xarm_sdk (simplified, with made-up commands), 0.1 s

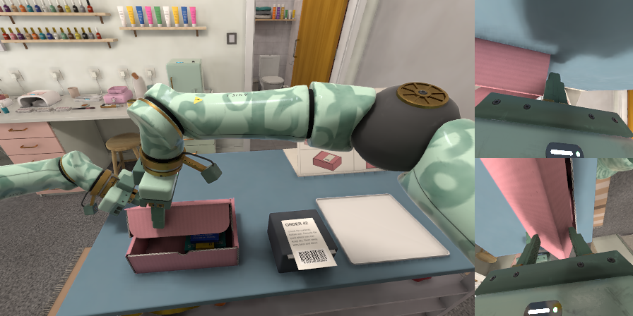R 448 152 997, 7 23 -97, -100 -5 -8, 57. L 551 224 891, 6 -76 -64, 100 7 1, 0. Base. Head 0 35. Camera 163 0 1312, 83 0 -56, 0 -100 0
right.set_servo_cartesian([447.6, 151.9, 996.7, -175.1, 12.8, -85.9])
right.set_gripper_position(437)
left.set_servo_cartesian([550.5, 224.1, 891.4, 179.3, 50.0, 93.6])
left.set_gripper_position(0)
base.move(0.0, 0.0, 0.0)
head.move(0.0, 35.1)

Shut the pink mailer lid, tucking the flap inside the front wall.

right.set_servo_cartesian([449.0, 153.0, 980.5, -170.4, 10.6, -84.9])
right.set_gripper_position(435)
left.set_servo_cartesian([550.3, 223.7, 891.2, 179.3, 50.0, 93.6])
